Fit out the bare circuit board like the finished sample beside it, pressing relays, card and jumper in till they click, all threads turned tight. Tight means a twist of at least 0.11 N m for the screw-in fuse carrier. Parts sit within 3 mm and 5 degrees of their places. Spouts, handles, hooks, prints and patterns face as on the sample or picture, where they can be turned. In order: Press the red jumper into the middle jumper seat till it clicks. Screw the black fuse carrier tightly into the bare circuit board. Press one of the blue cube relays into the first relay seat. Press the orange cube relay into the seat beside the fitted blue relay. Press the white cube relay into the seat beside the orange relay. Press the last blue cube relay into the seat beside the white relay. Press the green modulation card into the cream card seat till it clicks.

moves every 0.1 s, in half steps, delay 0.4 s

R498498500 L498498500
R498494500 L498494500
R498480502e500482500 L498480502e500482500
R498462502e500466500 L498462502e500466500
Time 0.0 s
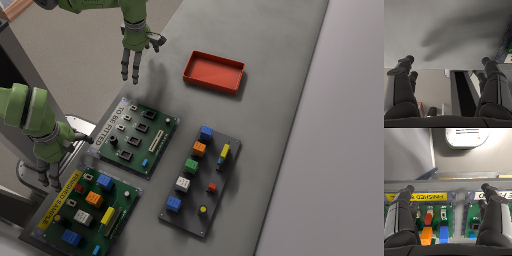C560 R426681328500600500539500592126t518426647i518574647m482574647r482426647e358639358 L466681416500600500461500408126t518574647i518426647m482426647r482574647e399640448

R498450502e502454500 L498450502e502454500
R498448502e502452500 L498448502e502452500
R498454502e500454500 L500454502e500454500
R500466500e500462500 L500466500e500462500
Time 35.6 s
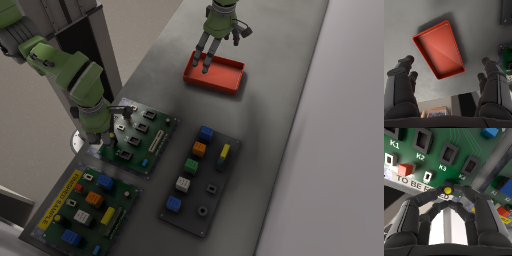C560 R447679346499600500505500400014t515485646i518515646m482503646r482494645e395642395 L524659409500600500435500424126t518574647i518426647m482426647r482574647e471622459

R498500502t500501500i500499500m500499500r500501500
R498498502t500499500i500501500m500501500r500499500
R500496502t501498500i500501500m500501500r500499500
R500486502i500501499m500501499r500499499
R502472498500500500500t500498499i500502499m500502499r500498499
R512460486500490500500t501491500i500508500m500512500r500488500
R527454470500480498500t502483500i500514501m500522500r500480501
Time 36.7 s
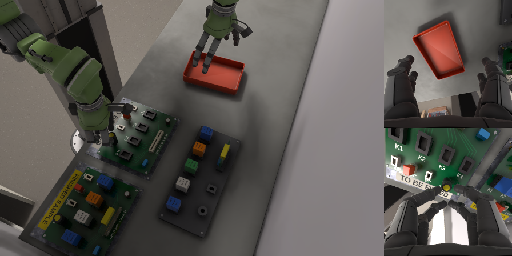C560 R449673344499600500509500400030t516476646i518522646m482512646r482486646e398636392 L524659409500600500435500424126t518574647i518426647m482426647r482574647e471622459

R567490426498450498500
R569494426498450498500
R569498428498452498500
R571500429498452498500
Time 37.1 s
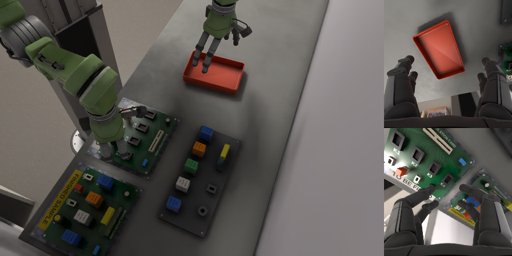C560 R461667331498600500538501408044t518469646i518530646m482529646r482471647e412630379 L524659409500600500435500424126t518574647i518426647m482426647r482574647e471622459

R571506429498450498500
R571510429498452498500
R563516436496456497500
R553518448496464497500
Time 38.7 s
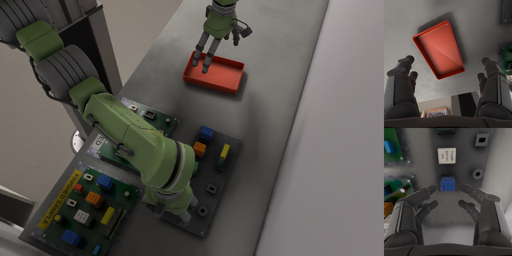C560 R494673297500600499592500461043t518470646i518530646m482529646r482471647e440621351 L524659408500600500435500424126t518574647i518426647m482426647r482574647e471622459

R498510502t500505500m500493500r500507500
R498504502500498500500t500510496i500485494m500486494r500514494
Rt500523489i500468483m500472484r500528484
Rt500531482i500457472m500464475r500536474
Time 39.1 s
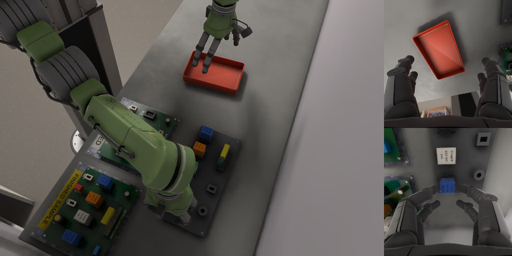C560 R494676297500600499592500461027t518479646i518522647m482521647r482479647e440622351 L524659409500600500435500424126t518574647i518426647m482426647r482574647e471622459

R498498502t500530483i500458474m500474482r500526482
R498486502t500533483i500456473m500472482r500528482
R499472504500498500500
R497450516500484500500
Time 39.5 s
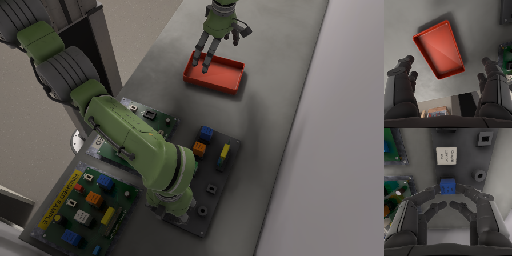C560 R494677297500600499592500462023t518481646i518520646m482505640r482495641e440622351 L524659409500600500435500424126t518574647i518426647m482426647r482574647e471622459

R495434530500464500500
R492432547500438500500
R491440563500418502500
R492456574502408502500
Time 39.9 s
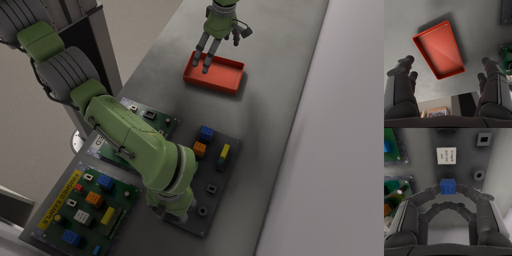C560 R494673297500600499593500463022t518481646i518520646m482505641r482495641e440621352 L524659408500600500435500424126t518574647i518426647m482426647r482574647e471622459

R491466578502404502500
R491478580502404502500
R488482581502404502500
R486488583502404502500
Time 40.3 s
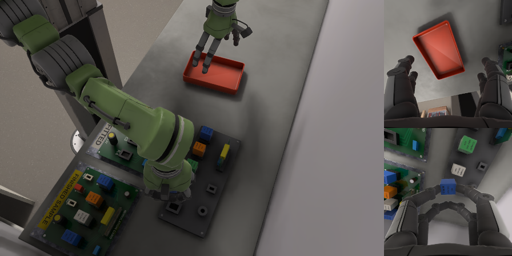C560 R493660307500600498600500509022t518481646i518520646m482505641r482495641e436617359 L524659409500600500435500424126t518574647i518426647m482426647r482574647e471622459

R486492585502404502500
R484496586502404502500e468500545
R482500586502404502500e469512541
R477504587502404500500
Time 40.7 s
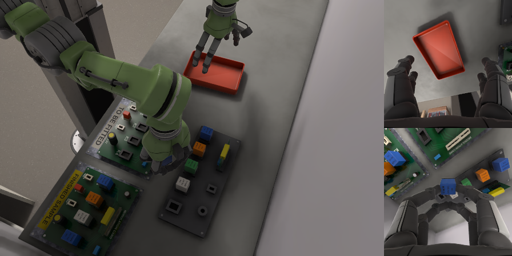C560 R492656323500600499571501570022t518481646i518520646m482505641r482495641e430614369 L524659409500600500435500424126t518574647i518426647m482426647r482574647e471622459

R475508587502404500500
R473512587502404502500
R471516586502406502500
R470524584502406500500
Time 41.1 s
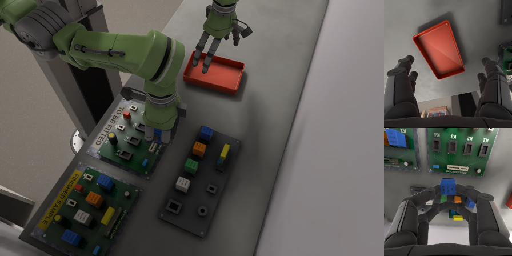C560 R488655341500600499511501599022t518481646i518520646m482505641r482495641e423616379 L524660409500600500435500424126t518574647i518426647m482426647r482574647e471622459

R468532580502408500500
R470544570502418502500
R474550557500434500500
R482544536500458500500
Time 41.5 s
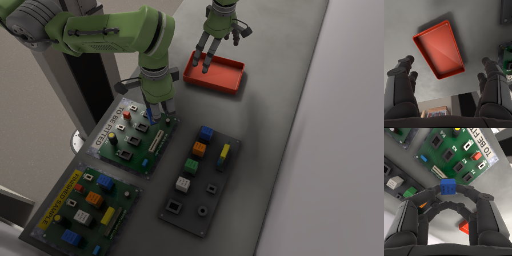C560 R483658359500600499446501584022t518482646i518520646m482505641r482495641e413619387 L524659409500600500435500424126t518574647i518426647m482426647r482574647e471622459

R491534517502480500500
R497520506
R498510502
R498502502500500500500
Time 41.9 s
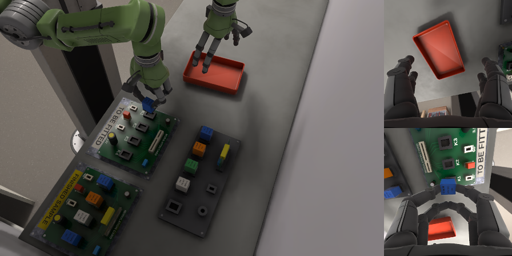C560 R478667372500600499410500543022t518482646i518520646m482505641r482495641e405624391 L524659409500600500435500424126t518574647i518426647m482426647r482574647e471622459

hold
hold
hold
R500504500
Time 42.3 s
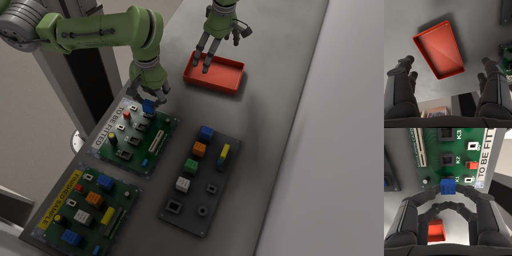C560 R477672373500600500408500539022t518482646i518520646m482505641r482495641e404625391 L524660408500600500435500424126t518574647i518426647m482426647r482574647e471622459

R500508500498500500500
R498510500e500516500 Le500498500
R498510500e500520500 Le500496500
R498514502
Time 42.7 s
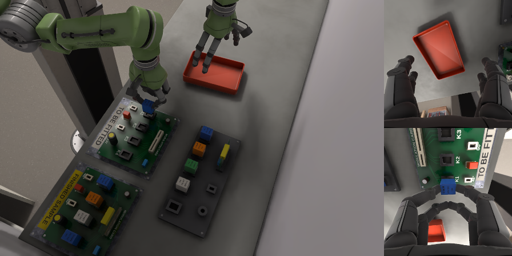C560 R477671373500600500408500539022t518482646i518520646m482505641r482495641e404626391 L524659409500600500435500424126t518574647i518426647m482426647r482574647e471622459

R498518502
R496526501
R496532501
R496536501
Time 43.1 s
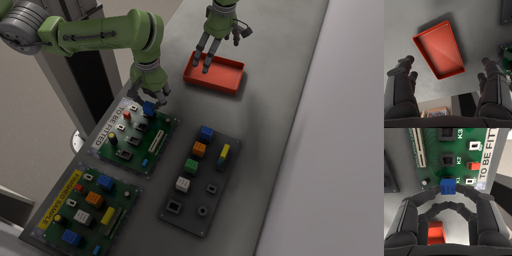C560 R478674373500600499408500539022t518482646i518520646m482505641r482495641e405629391 L524660409500600500435500424126t518574647i518426647m482426647r482574647e471622459

R496536501
R494532499
R494526501
R496514501
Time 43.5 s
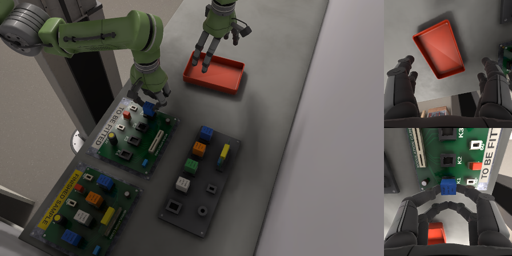C560 R478675373501600498408501539022t518482645i518520645m482505641r482495641e405630391 L523659409500600500435500424126t518574647i518426647m482426647r482574647e471622459

R496500501
R496496501
R498492502
hold
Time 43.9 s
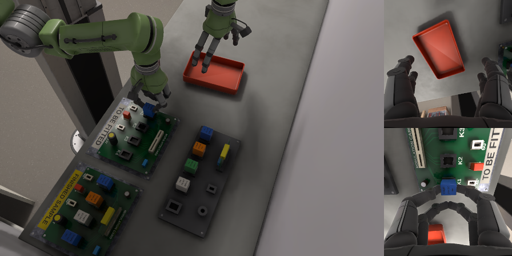C560 R478676373501600498408501539022t518482645i518521645m482505641r482495641e405630391 L523659409500600500435500424126t518574647i518426647m482426647r482574647e471622459

hold
hold
R498494502
Rt500525488i500464482m500478487r500522487
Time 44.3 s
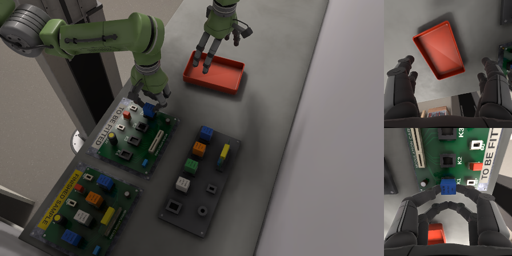C560 R478676373499600499408500538023t518482645i518521646m482505641r482495641e404629391 L524660408500600500435500424126t518574647i518426647m482426647r482574647e471622459

R498498502t500509497i500487496m500492497r500508497
R498500502t500499500i500501500m500500501r500499500
Rt500499500m500501500
R498498502t500499499i500501499m500501499r500499499
R498488502t500499499i500501499m500502499r500499499
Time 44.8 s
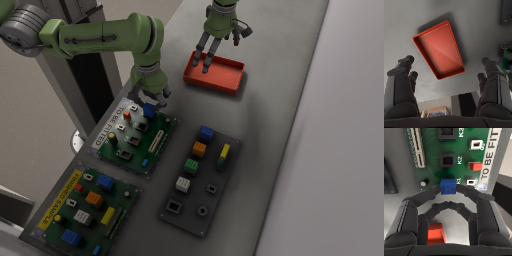C560 R478675373500600500408500539023t518481646i518521646m482505641r482495641e404629391 L524659409500600500435500424126t518574647i518426647m482426647r482574647e471622459

R500474498t500495500i500505500m500508501r500492501
R514460486507502497500t500490501i500509501m500517504r500483504
R531454471515502494500t500493501i500507501m500518504r500482504
R553460452524500490500i500503500m500514503r500486503
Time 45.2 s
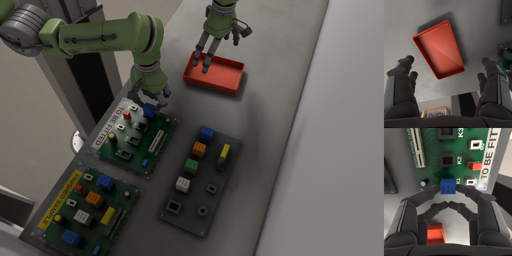C560 R478674373500600499408500539029t518478646i518523646m482508641r482492641e404629391 L524659409500600500435500424126t518574647i518426647m482426647r482574647e471622459

R567472438531500487500r500492502
R575482429535500486500m500504501
R575490425535500484500
R575498425533500483500r500499500
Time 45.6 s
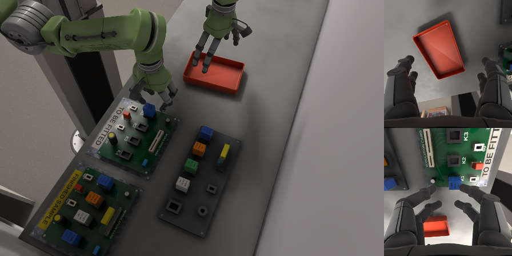C560 R484666368504599509408500539044t518470647i518530647m482525645r482475645e412625387 L524659409500600500435500424126t518574647i518426647m482426647r482574647e471622459

R573506429533502483500m500501500r500499500
R563514438529502485500
R551522448524502488500
R534526465516502490500
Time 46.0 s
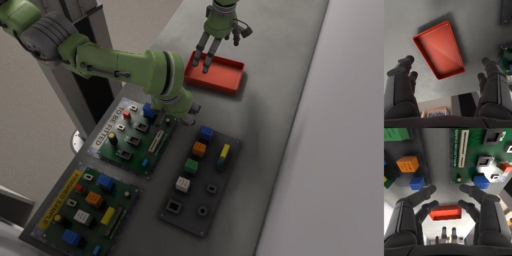C560 R500664353513593534408499539044t518470647i518530646m482529646r482471647e428622373 L524660408500600500435500424126t518574647i518426647m482426647r482574647e471622459

R519526483509502493500
R507518495
R500508500
hold
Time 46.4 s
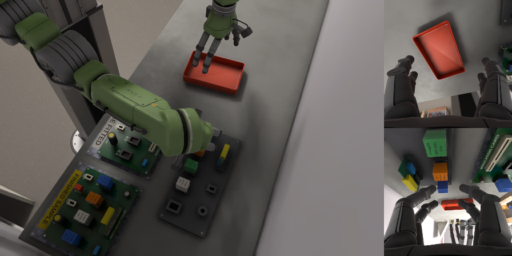C560 R512668342520584550408499539044t518470647i518530646m482529646r482471646e439620359 L524659408500600500435500424126t518574647i518426647m482426647r482574647e471622459

hold
hold
R500500502
hold
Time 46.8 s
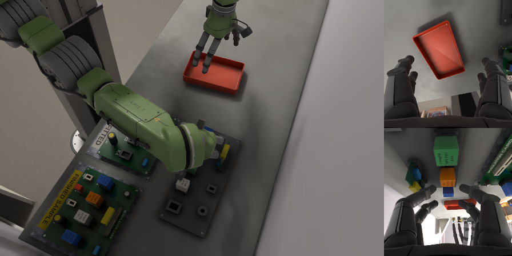C560 R513670341522583551408499540044t518470647i518530646m482529646r482471646e440621358 L524659409500600500435500424126t518574647i518426647m482426647r482574647e471622459

R498506502t500506500i500495500m500495500r500505500
R497520504500498498500t500511500i500489500m500489500r500511500
R497526504t500512500i500489500m500489500r500512500e502518500 Le502498498
R498518502t500511500i500489500m500488500r500512500e502514498
R498506500498500500500t500505498i500493498m500493498r500507498e502506498
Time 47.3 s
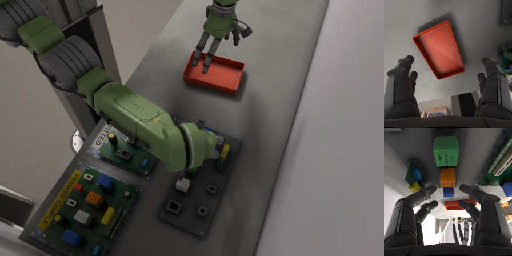C560 R513670341522583551408499540043t518470647i518530646m482529646r482471646e440622358 L524660408500600500435500424126t518574647i518426647m482426647r482574647e471622459

Rt501516492i500474488m500478489r500522489e502504500
Rt501527484i500459476m500467478r500534478
R498504502t500531482i500456473m500468478r500532478
R498496502t500533482i500455472m500472482r500528481
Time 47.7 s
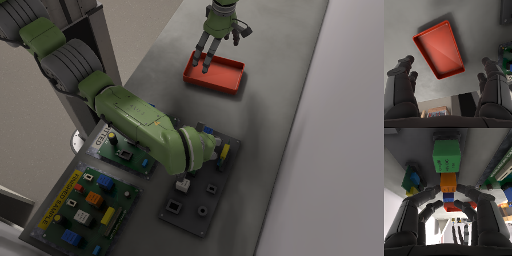C560 R513674341522583552408500539025t518481648i518523647m482517646r482484647e440624358 L524659409500600500435500424126t518574647i518426647m482426647r482574647e471622459

R498482502t500532483i500455473m500473483r500527482
R493462505499510508500
R487444508494530521500
R479442515492550535500
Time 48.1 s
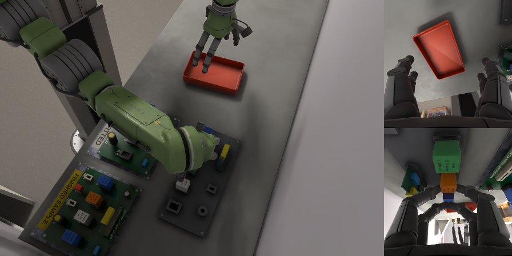C560 R513674342522583551408500539023t518482645i518521646m482505640r482495640e440624358 L524660409500600500435500424126t518574647i518426647m482426647r482574647e471622459

R475454518488568545500
R471468517484580546500
R469478515483584544500
R467486515481586539500e488492538
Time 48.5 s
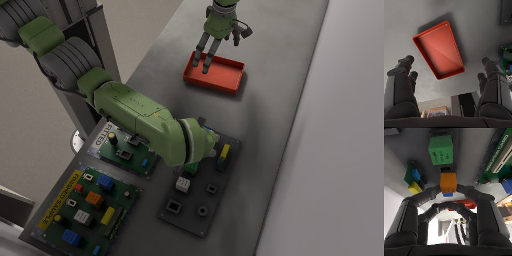C560 R512666342520586546415493551022t518482645i518521646m482505640r482495640e438622362 L524659408500600500435500424126t518574647i518426647m482426647r482574647e471622459

R464490512480590537500
R460492512477590531500
R458496511474590524500
R456496511470590519500
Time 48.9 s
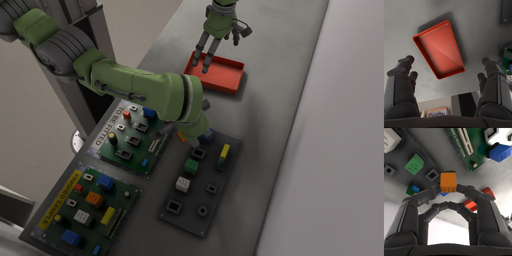C560 R506660345513596526460480590022t518482645i518521646m482505640r482495640e435622370 L524659409500600500435500424126t518574647i518426647m482426647r482574647e471621459

R453498512469592515500
R451500514468592509500
R451502514465592504500
R449504516464590498500
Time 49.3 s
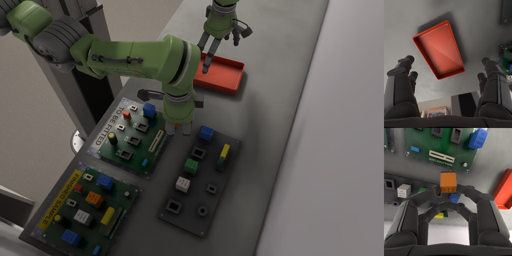C560 R497659346503600504526495596022t518482645i518521646m482505640r482495640e430624377 L524659409500600500435500424126t518574647i518426647m482426647r482574647e471621459

R446506517461588493500
R446510521459586489500
R445514523458586485500
R449522524459580479500
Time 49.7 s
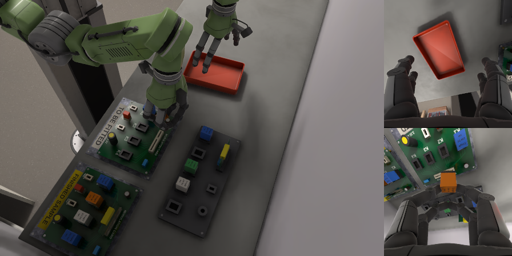C560 R486659349492597478584518551022t518482645i518521646m482505640r482495640e423627385 L524659409500600500435500424126t518574647i518426647m482426647r482574647e471621459

R454530523459570477500
R464534518468552483500
R478534512482532489500
R489526506491516494500
